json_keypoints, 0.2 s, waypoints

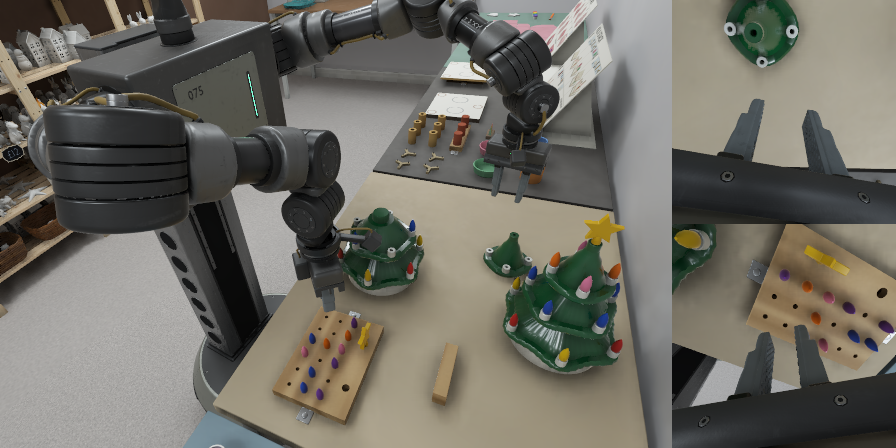R 444 -160 925, 0 0 -100, 71 -70 0, 21. L 657 242 960, 0 1 -100, -100 9 0, 38. Base. Camera 723 -514 1460, -44 64 -63, 86 51 -8
{"right": {"points": [444.2, -160.3, 1044.5, 429.1, -145.6, 924.6, 458.6, -174.7, 924.5]}, "left": {"points": [656.7, 241.6, 1080.4, 628.3, 244.9, 960.2, 686.2, 239.6, 960.5]}, "base": [0.0, 0.0, 0.000]}

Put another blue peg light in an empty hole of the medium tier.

{"right": {"points": [430.7, -202.9, 980.8, 414.8, -189.1, 860.9, 446.0, -216.2, 860.8]}, "left": {"points": [656.6, 242.3, 1080.3, 628.1, 245.4, 960.2, 686.0, 240.2, 960.4]}, "base": [0.1, 0.0, 0.000]}
